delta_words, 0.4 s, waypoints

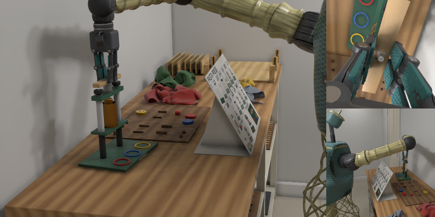R -195 370 1702, 1 100 -1, -92 1 38, 23. Base. Camera 643, -1 27 96, 100 4 0

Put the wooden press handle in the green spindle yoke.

R down 1 near 1 open 15 B500500500
